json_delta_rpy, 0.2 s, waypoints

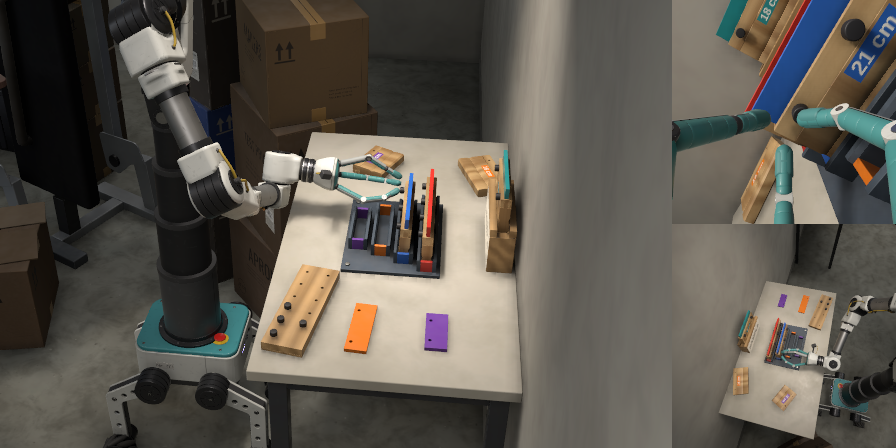R 566 -39 99, 100 1 -10, -10 1 -100, 26, tips 0 -19 200, 17 9 199, -17 10 200. Base. Camera 674 -2067 1381, -10 82 -57, 99 13 0

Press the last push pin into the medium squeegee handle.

{"arm": {"position": {"x": 16.4, "y": 0.5, "z": 1.5}, "rotation": {"roll": 0.0, "pitch": 0.0, "yaw": 0.1}, "thumb": {"thumb_x": 0.0, "thumb_y": -0.2, "thumb_z": 0.1}, "index": {"index_x": -0.5, "index_y": 0.6, "index_z": 0.1}, "middle": {"middle_x": 0.0, "middle_y": 0.1, "middle_z": 0.0}}, "base": {"forward": 0.4, "left": 0.2, "turn_left": 0.0}}
